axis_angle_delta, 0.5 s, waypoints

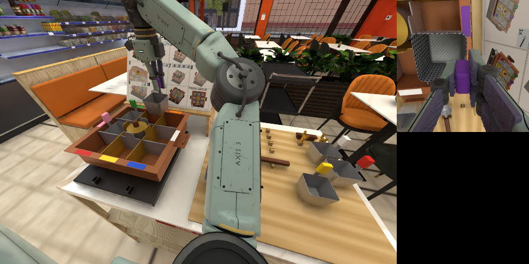R 646 358 1151, 5 1 -100, 100 5 5, 13. Base. Camera 235 31 1344, 71 27 -65, 36 -93 0

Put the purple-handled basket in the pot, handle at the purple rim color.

position: -1.4 4.1 -2.5; rotation: -0.05 0.60 0.80 4.9; gripper: 0.0
base: 0.0 0.0 0.0
